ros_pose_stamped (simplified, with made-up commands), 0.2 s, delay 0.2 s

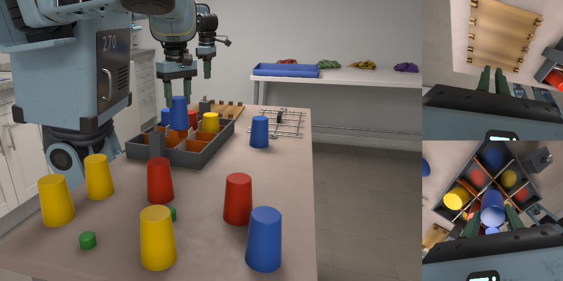R 292 -82 151, -1 0 -100, -71 -71 0, 52. L 331 334 156, 0 -1 -100, -18 -98 0, 13. Base. Camera 483 -964 386, -10 92 -37, 99 10 -1
right_pose: {position: {x: 0.2920, y: -0.0820, z: 0.1506}, orientation: {x: 0.923, y: -0.384, z: -0.002, w: 0.001}}
right_gripper: {position: 0.0521}
left_pose: {position: {x: 0.3314, y: 0.3342, z: 0.1558}, orientation: {x: 0.996, y: -0.088, z: 0.000, w: 0.003}}
left_gripper: {position: 0.0128}
base: {forward: 0.0000, left: 0.0000, turn_left: 0.000}

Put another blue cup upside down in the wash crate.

right_pose: {position: {x: 0.2915, y: -0.0831, z: 0.1064}, orientation: {x: 0.923, y: -0.384, z: 0.001, w: 0.003}}
right_gripper: {position: 0.0491}
left_pose: {position: {x: 0.3315, y: 0.3340, z: 0.1553}, orientation: {x: 0.996, y: -0.088, z: 0.000, w: 0.002}}
base: {forward: -0.0001, left: 0.0000, turn_left: 0.000}
